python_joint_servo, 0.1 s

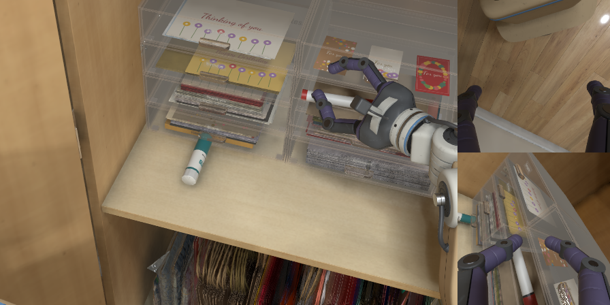R joints 85 117 -34 95 -61 31 133, 306 -610 1545, 97 12 -20, 23 -66 71, 27, tips 0 -22 146, 0 21 146. L joints -34 8 -10 71 0 -31 1, 37 289 695, 9 0 -100, -97 21 -9, 126, tips 0 74 146, 0 -74 147. Torso joints 703. Camera -314 -85 2241, 59 -35 -73, -48 -88 3
right.servo_j([1.486, 2.040, -0.598, 1.660, -1.064, 0.546, 2.327])
right.gripper.move(0.027)
right.move_thumb(0.000, -0.022, 0.146)
right.move_index(0.000, 0.021, 0.146)
left.servo_j([-0.595, 0.144, -0.174, 1.247, -0.004, -0.547, 0.013])
left.gripper.move(0.126)
left.move_thumb(0.000, 0.074, 0.146)
left.move_index(0.000, -0.074, 0.147)
torso.move(0.703)

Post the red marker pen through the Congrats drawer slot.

right.servo_j([1.499, 2.073, -0.556, 1.726, -1.094, 0.545, 2.377])
right.gripper.move(0.034)
right.move_thumb(0.000, -0.027, 0.145)
right.move_index(0.000, 0.027, 0.146)
